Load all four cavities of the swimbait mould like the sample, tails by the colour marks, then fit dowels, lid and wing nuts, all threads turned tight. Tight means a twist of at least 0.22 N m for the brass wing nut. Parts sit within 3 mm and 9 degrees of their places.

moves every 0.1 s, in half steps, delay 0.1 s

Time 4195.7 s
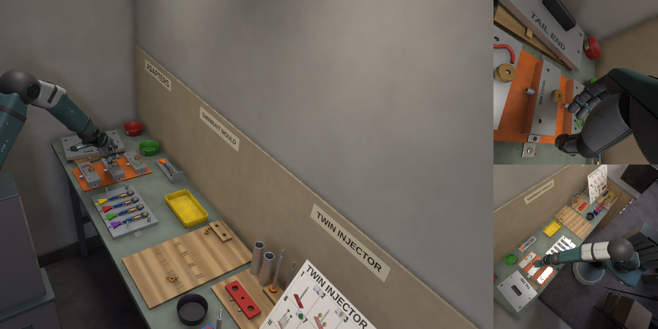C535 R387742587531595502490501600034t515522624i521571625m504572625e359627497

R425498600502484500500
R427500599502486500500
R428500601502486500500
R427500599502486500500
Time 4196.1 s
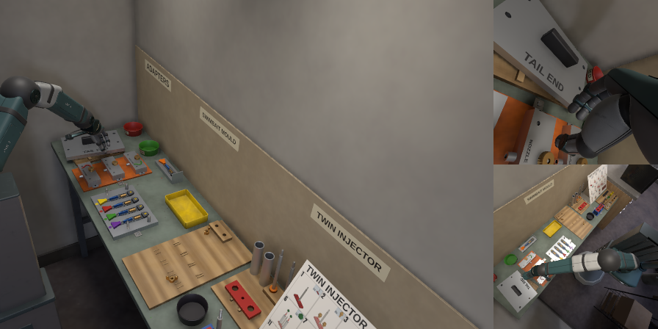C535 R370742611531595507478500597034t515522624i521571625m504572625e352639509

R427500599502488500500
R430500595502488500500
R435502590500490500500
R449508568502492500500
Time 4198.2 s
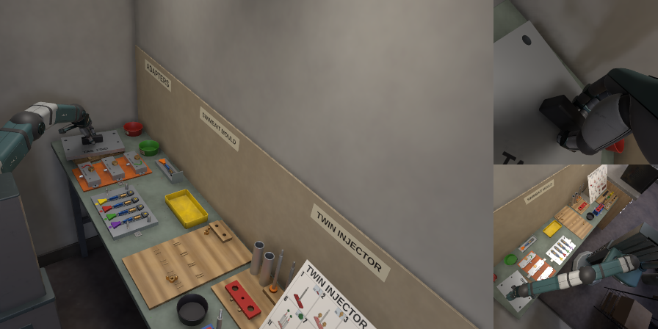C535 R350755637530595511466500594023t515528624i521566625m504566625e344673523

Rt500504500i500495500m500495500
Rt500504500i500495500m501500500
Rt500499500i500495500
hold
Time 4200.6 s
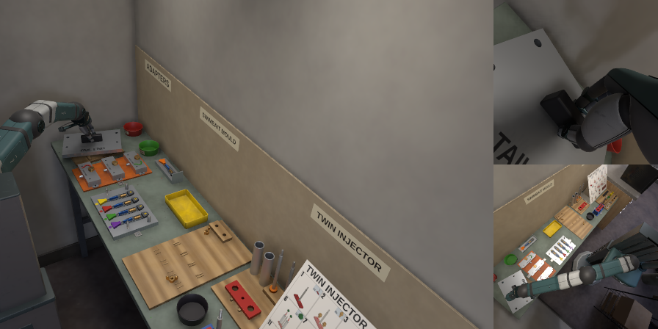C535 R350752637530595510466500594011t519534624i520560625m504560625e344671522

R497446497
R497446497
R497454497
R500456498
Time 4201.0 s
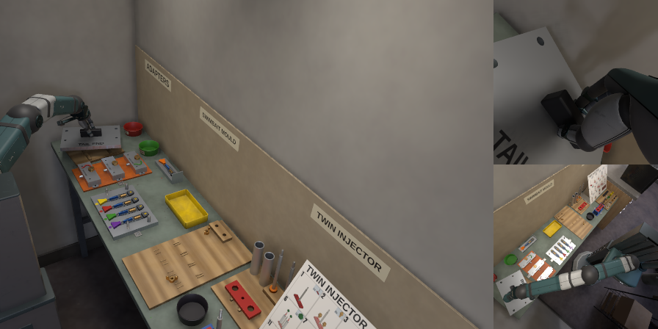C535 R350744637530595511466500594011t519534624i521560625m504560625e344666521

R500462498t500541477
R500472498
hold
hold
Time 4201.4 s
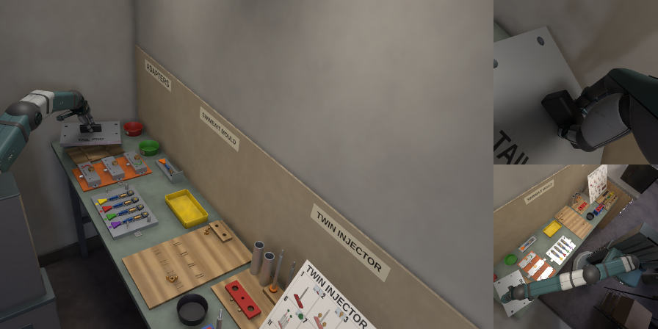C535 R350740637530595511466500594011t518534624i521560625m504560625e344664521

R497488497
R499488494
R508488482t499541478
R520488467500504500500
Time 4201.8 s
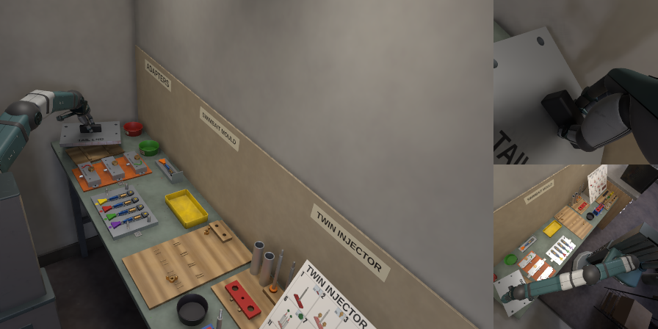C535 R350740637530595511466500594011t518534624i521560625m504560625e344663521

R532486448500506500500
R543488432500508500500
R554490417500508500500
R562490407500510500500
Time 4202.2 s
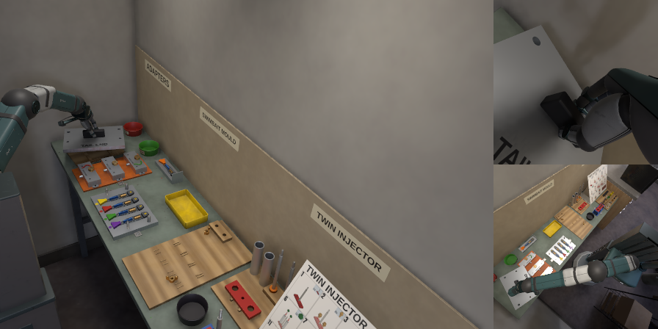C535 R357740625530595510470500595011t516533624i521560625m504560625e346651516

R567490402498512500500
R567488400498512500500
R567488402498514500500
R569490401498514500500
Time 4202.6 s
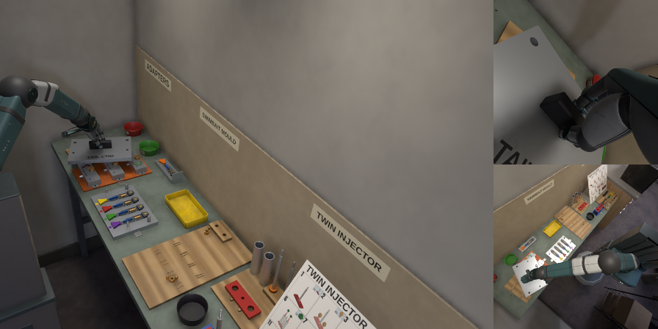C535 R373740602531595506480500598011t516533624i521559625m504560625e353633504

R569490401498514500500
R568490399498516498500t500541477i499472485m501486492
R570490399498516500500
R570492399498518500500
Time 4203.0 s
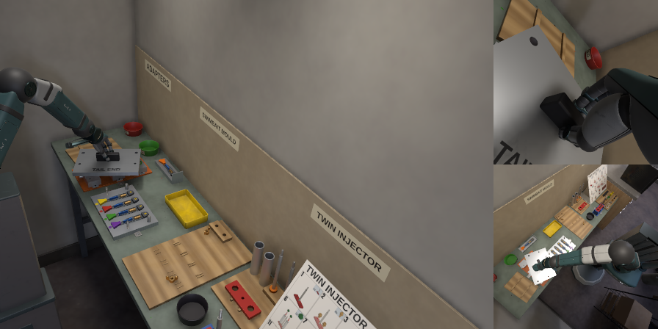C535 R385740584532595503489501599011t516533624i520559625m505560625e357626497

R571492401500518500500
R569492401500520498500
R571490401498520500500
R570490399498522500500
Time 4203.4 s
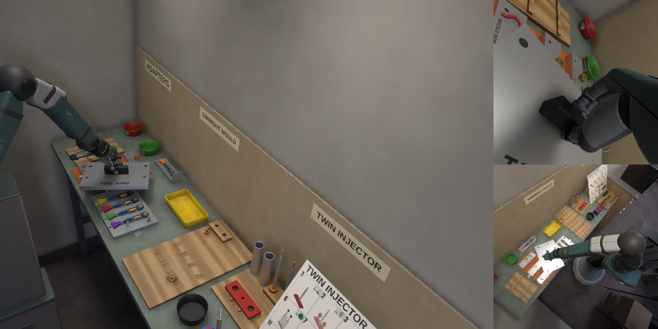C535 R399741563532595499503500600012t512534624i520559625m505562625e362620488

R570492399498522498500
R570492399498522498500
R573492401498524500500t506540478i499473486m499483492
R572492399498526500500
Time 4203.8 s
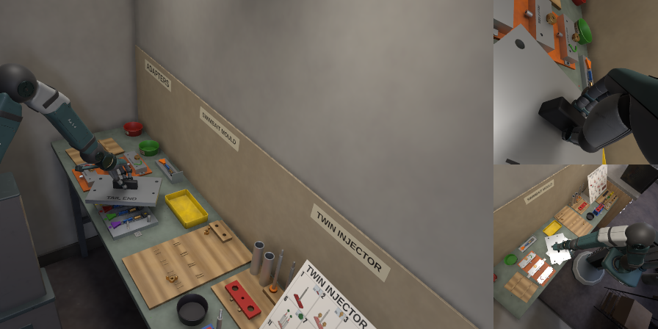C535 R412741543531595493519501598011t511534624i520559625m505562625e367615479

R572492399498526500500
R572492399498526498500
R572492399498528498500
R572492397500528498500
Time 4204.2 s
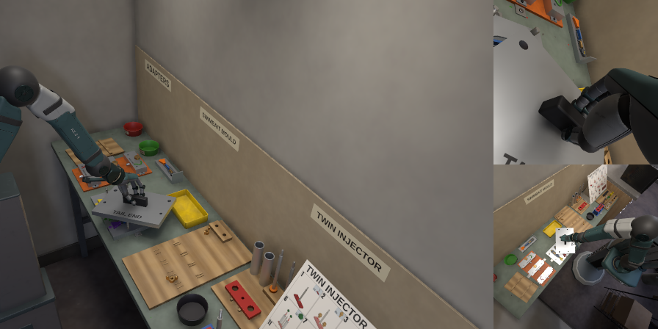C535 R427741522529595486537502593011t512534624i521559625m503562625e372613471

R570494397498528498500t507540478m502482491
R569492401498528500500
R563492411498524500500
R553492423498520498500
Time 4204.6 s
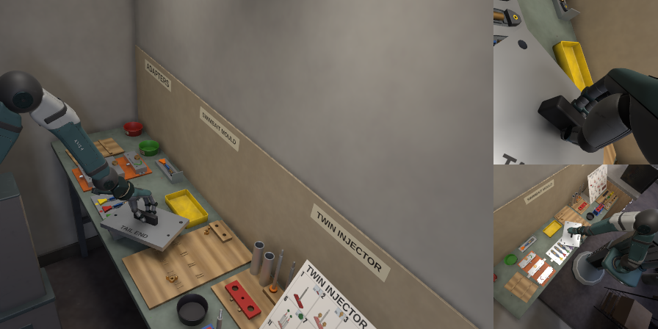C535 R440742502525595481555502583011t513534624i521559625m505562625e377613464

R540492440498516498500
R530490457498512500500
R517490476
R506490489500502498500
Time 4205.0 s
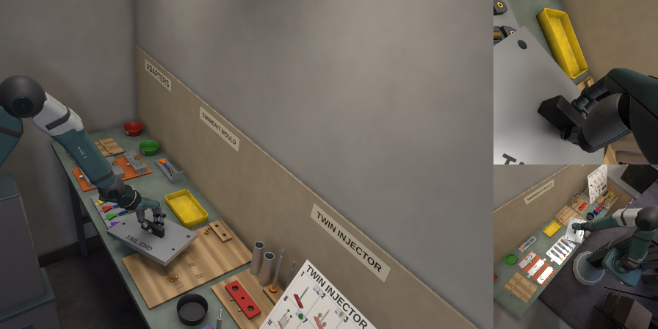C535 R448742491523595477564503577011t513534624i521559625m505562625e381613459

hold
hold
Rt507541477m499483491
hold
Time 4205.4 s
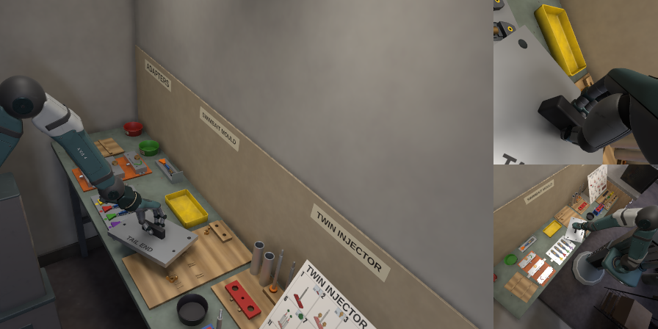C535 R448742490524595477564502577012t513534624i521559625m505562625e381613458

hold
R500490498
hold
hold
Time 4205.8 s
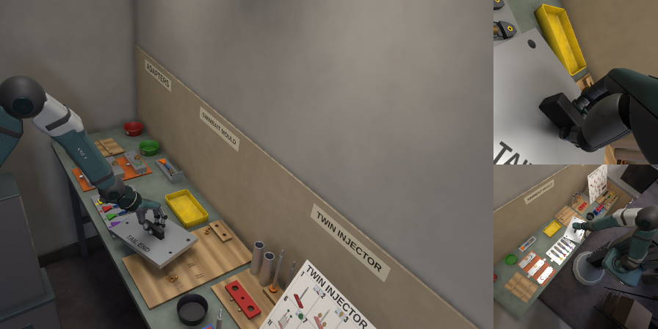C535 R448742490524594477564502577011t515533624i521559625m503560624e381613458

hold
hold
B506500500
B516500500
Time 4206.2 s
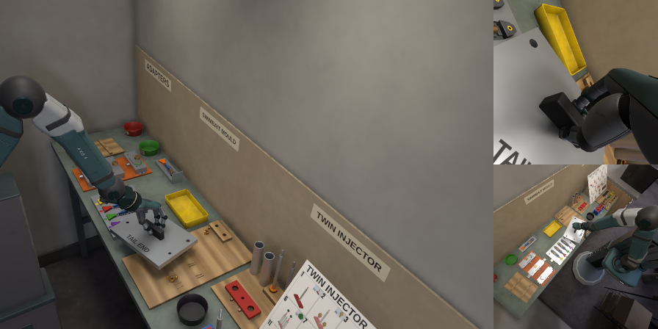C535 R448742490523595477564502577011t516533624i521559625m503560624e381613459

B528500500
R495490503 B538500500
B548500500
B556500500
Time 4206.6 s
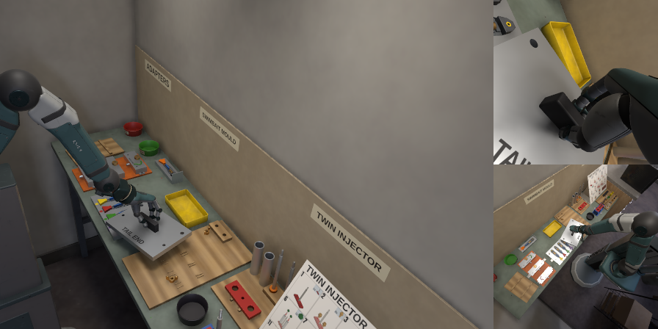C535 R441742500524595477564502577011t516533624i521559625m503560624e375613467

B562500501
B566500501
B568500500
B569500500
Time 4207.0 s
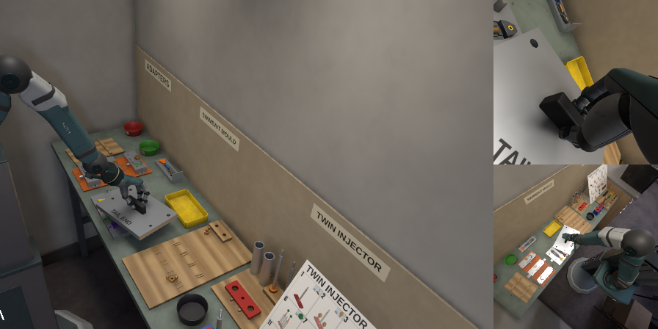C535 R425742522524595477564502577011t516533624i521559625m503560624e360613487

B566500500
B562500500
Rt503541477 B557500500
B549500500
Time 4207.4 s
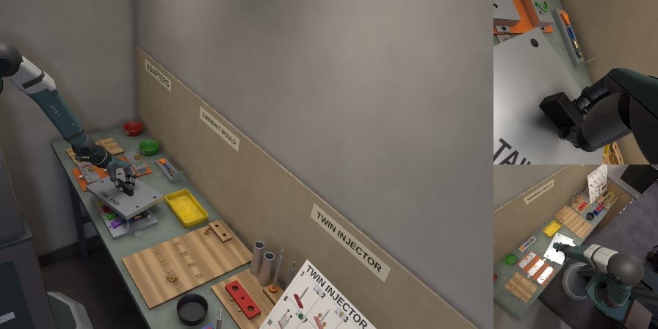C535 R409742545524594477564502577011t516533624i521559625m503560624e344613510

B539500500
B529500500
B519500500
B508500499
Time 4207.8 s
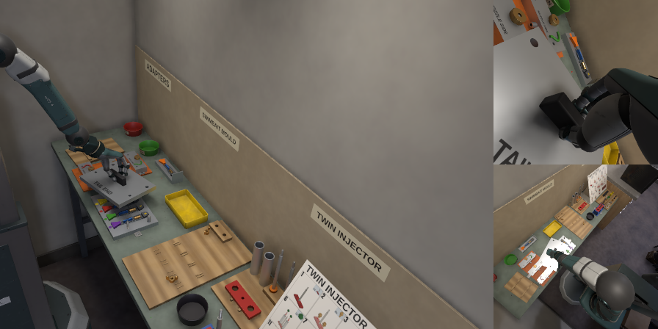C535 R400742557524594477564503577011t516533624i521559625m503560624e334613524

B501500488
B499500470
R500490498 B499500452
R498490498 B500500443
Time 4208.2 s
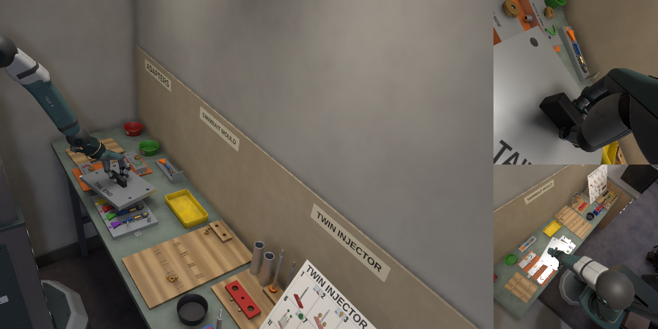C535 R403742552522595476568502573011t515533624i521559625m503560624e334613525

R499490496 B500500444
B500500453
R498490500t502541477 B500500470
hold
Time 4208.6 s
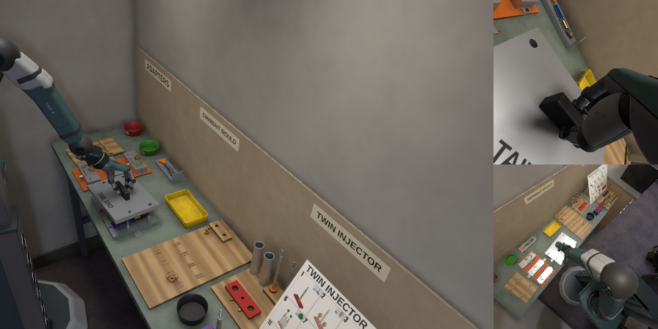C535 R411742536518594473578503562011t515533624i521559625m503560624e338613519

R497490503
hold
hold
hold
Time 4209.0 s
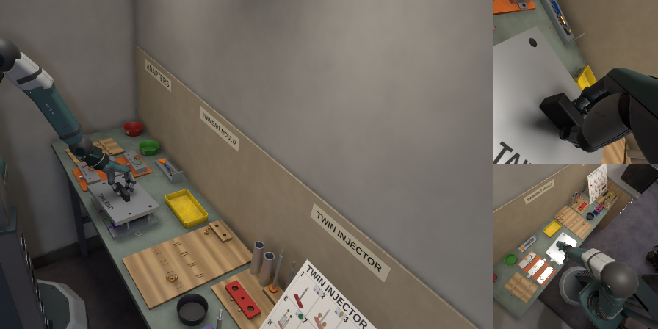C535 R411742535518594473579503562011t515533624i521559625m503560624e339613518

hold
R499492506500498498500
R501494512501498496500
R501498514501498496500
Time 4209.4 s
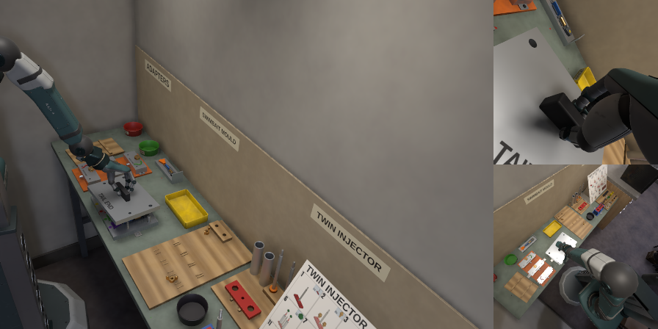C535 R411742536519594473578502562011t515533624i521559625m503560624e339613519

R500502510
R499504506
R500504502
hold
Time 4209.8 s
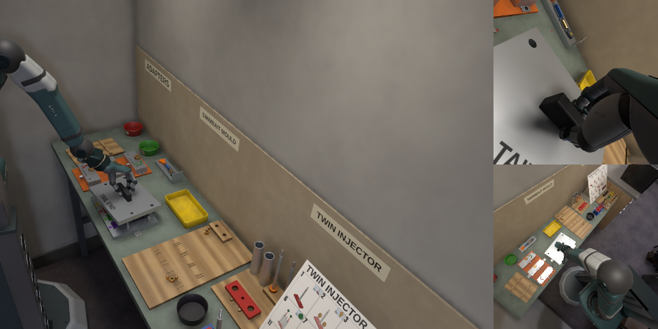C535 R411745538521594474578500563011t515533624i521559625m503560624e341615520

R498494498
hold
hold
R493490497
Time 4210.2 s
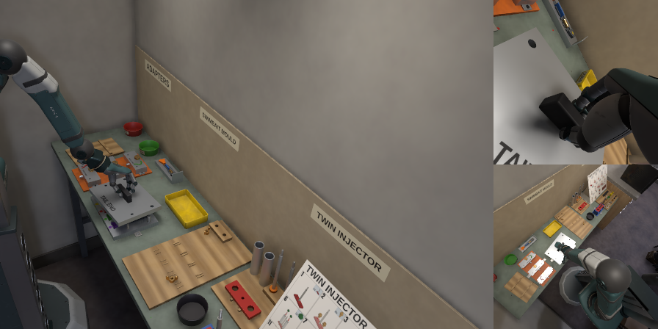C535 R412746538521594474578500563011t515533624i521559625m503560624e342616520

R491490494
R488490490502504500500
R490492490504506501500
R494496493507510505500
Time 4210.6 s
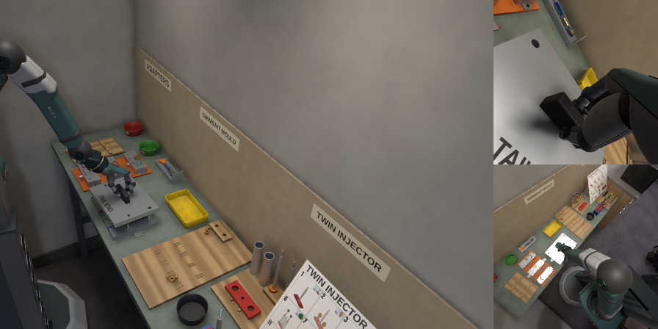C535 R410746537520595475579500561011t515533624i521559625m502560624e341615520

R499498496508512507500
R500496498505508505500
R500492500502504502500t501541477i499472485m503484492
R498490500
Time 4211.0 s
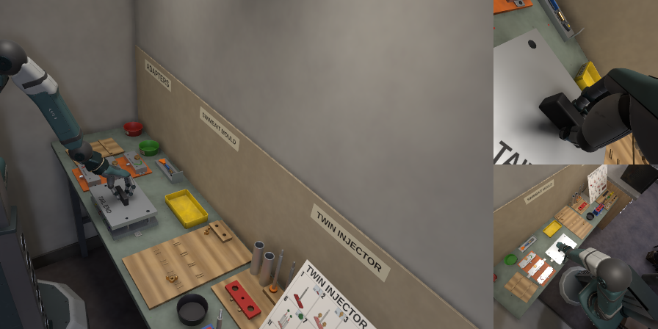C535 R410747536515596477583500556011t515533624i521559625m503560624e342616519

hold
Rm499487494
hold
R498494498
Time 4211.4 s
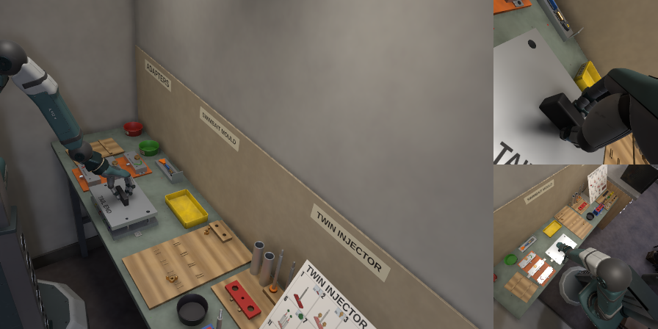C535 R410747536515596477583500556011t514533624i520559625m506560624e342616519

R498500498502502498500
R495506497503504497500
R495508497503504497500
R495506497503504497500
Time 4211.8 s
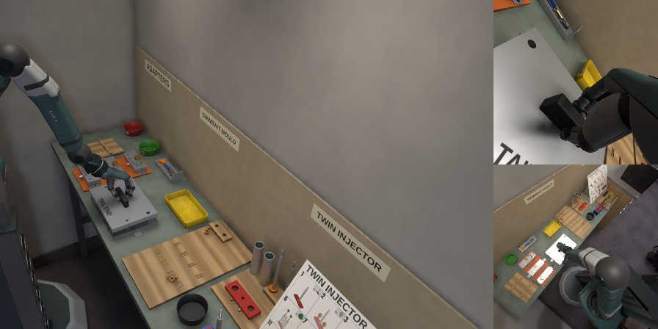C535 R410749535517596479584497554011t513533624i520559625m506560624e344617519

hold
hold
Rt504541477m499486493
hold
R496490499498500502500
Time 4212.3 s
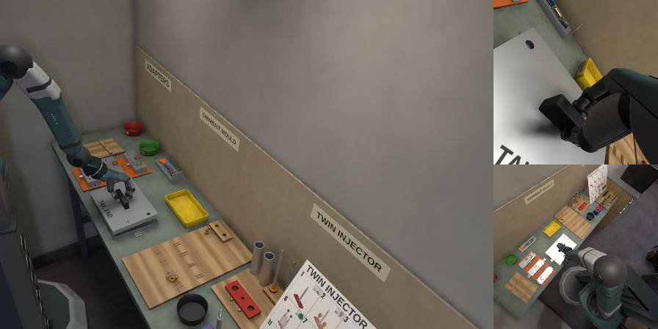C535 R410751535518596480585495553011t513534624i520559625m506561624e346618520

R495490497499500504500
R495490497501502504500
hold
hold
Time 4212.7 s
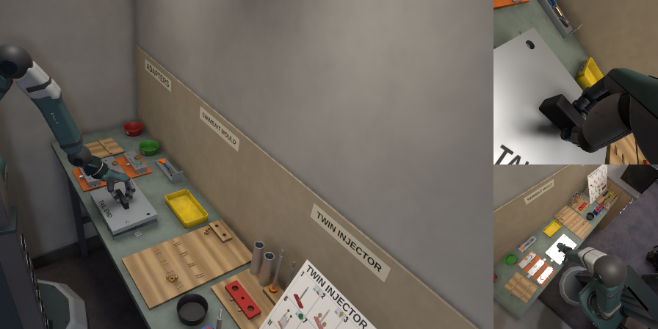C535 R410751535516597480585497552011t513534624i520559625m505561624e345618520

R496494499t506541477m500485493
R496498499498500502500
R496500499
R496500499
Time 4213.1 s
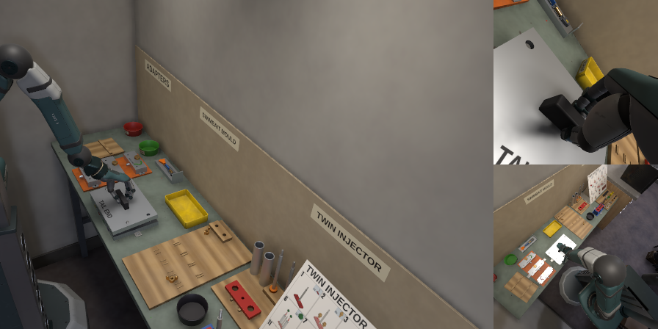C535 R410751535516597480585497552011t513534624i520559625m505561624e346619520

hold
hold
R495488497
R495480497
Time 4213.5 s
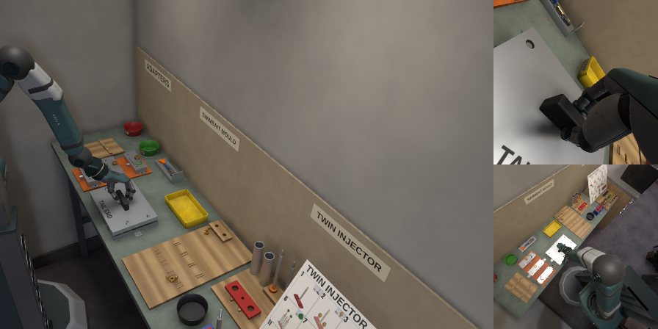C535 R410752536515597480585498552011t513534624i520559625m505561624e346619520

hold
R496484499t508542476m499486493
hold
hold
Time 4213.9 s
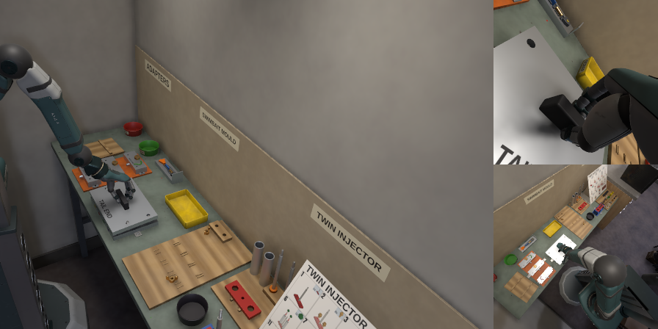C535 R410751535515597480585498552011t513534624i520560625m505561624e345618520

R495488497498498500500
R495486497498496498500
hold
hold
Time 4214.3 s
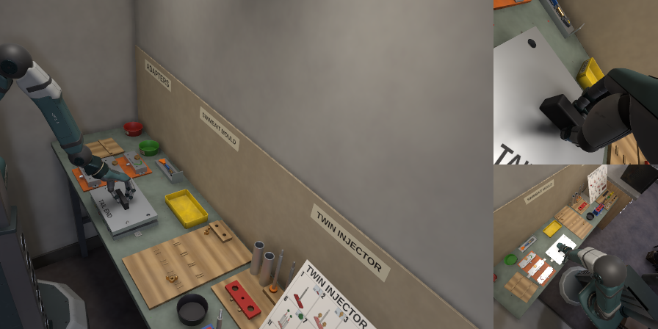C535 R410751536516596479584498553011t513534624i520560625m503561624e345618520

R495488497500500500500
hold
R495490497
R495494497498498498500
R495496497
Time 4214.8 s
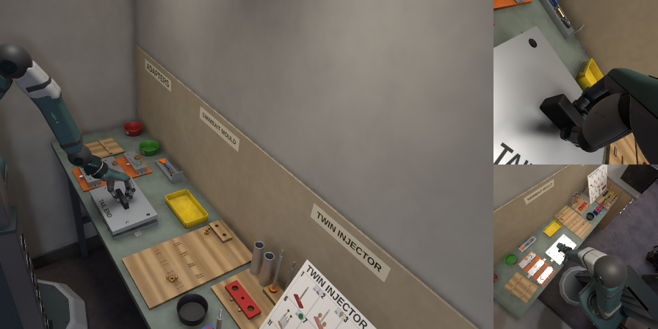C535 R410750536517596479584497554011t514534624i520560625m503561624e345618520

R495500497498498498500
R495500497
R495498497
hold
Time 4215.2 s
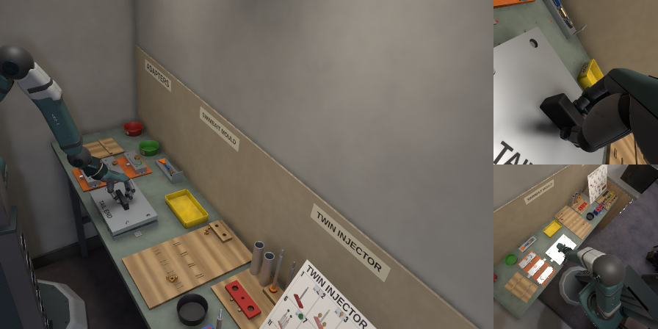C535 R410752536518596478583497555011t514534624i520560625m503561624e347619520

hold
hold
R500492498500502502500
R504492499
R506496501498500502500
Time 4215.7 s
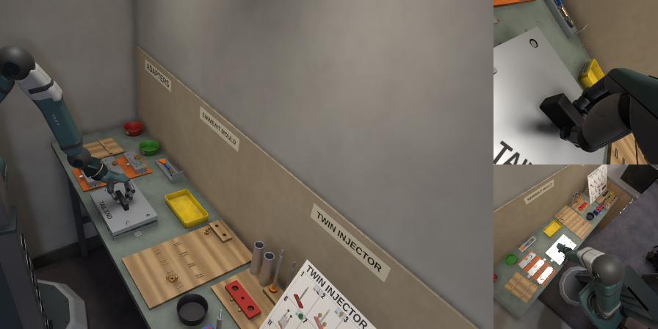C535 R410752536518596478583497555011t514534624i520560625m503561624e347619520

R504500501497498503500
hold
R500492500
R500490500500500500500
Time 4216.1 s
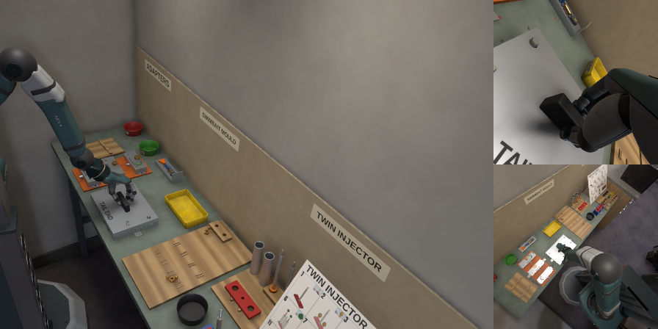C535 R410754536516596477583500556011t514534624i520560625m503561624e348621521

hold
hold
R498494500
R498498498
hold
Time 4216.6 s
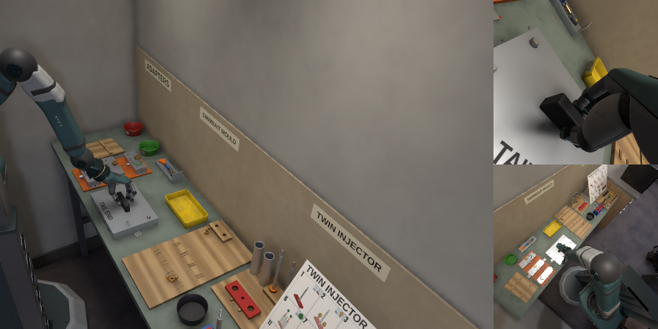C535 R410754536516596477583500556011t514534624i520560625m503561624e348621521

hold
R498504498t504533484i500478490m501490496
Rt501512497i500492498m501496499
Rt500499500i500501500m500501500
Rt500497500i500503500m500503500
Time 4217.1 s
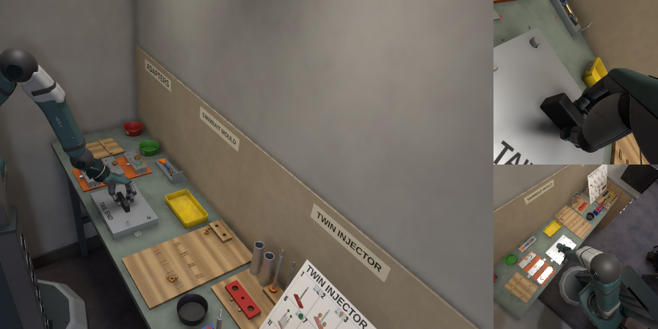C535 R410754536516596477583499556012t514533624i519560625m503561625e349621521

Rt500496500i500505500m499505500
Rt501488500i501511500m500512500
Rt501490500m500510501
R500500500t501494500i501505500m501504501
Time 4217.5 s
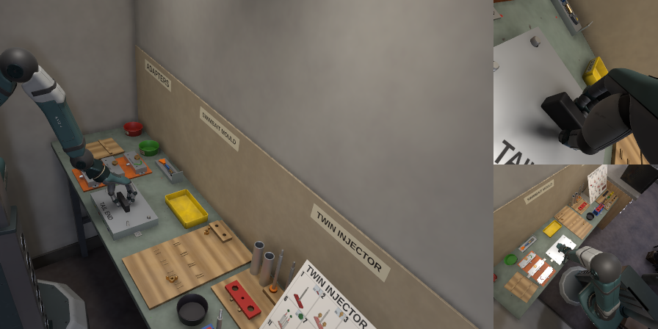C535 R410755535516596477583500556030t514525624i520569626m503570625e349621521

Rt501499500
hold
R500496500t500501500
R500476500t500501500
R500452500
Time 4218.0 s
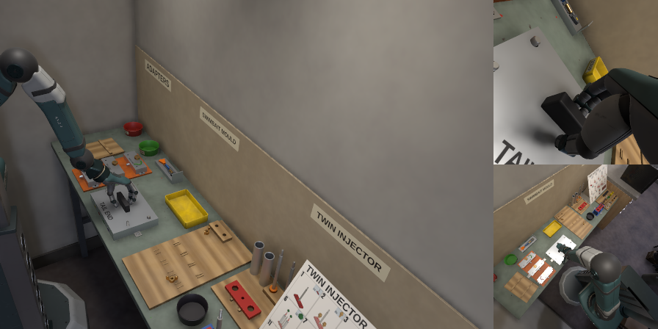C535 R410755535516596477583500556035t515522624i521572626m504572626e349621521

R498440498
R498444498
R500466500
R502488500
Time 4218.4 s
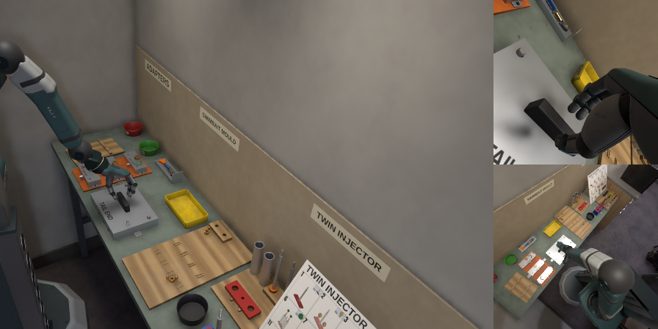C535 R410744535516596477583500556034t515522624i521572626m504572626e340614519

R502498500
hold
hold
Rt500496501i500505501m500496498
Rt500486502i498516502m501483486
